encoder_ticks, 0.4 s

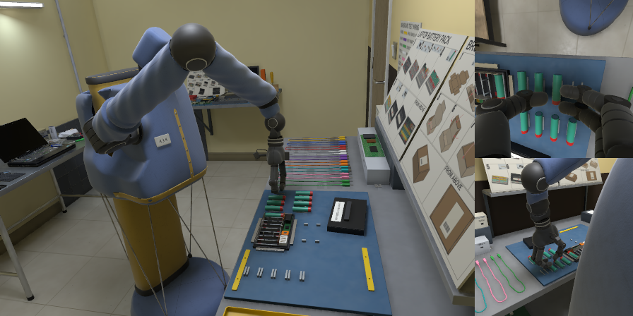R joints 122 0 -115 115 -68 19 86, 587 105 848, 8 -19 -98, -39 90 -21, 17, tips 0 -21 159, 15 19 160, -15 19 160. Torso joints 526. Base. Camera 1243 -868 1454, -61 71 -36, 78 62 -10
3434,2050,741,3354,1280,2259,3029,17,0,-21,159,15,19,160,-15,19,160,526,0,0,2048

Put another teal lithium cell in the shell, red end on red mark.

3426,2040,736,3353,1279,2247,3034,18,0,-21,159,15,20,160,-15,18,160,526,0,0,2048
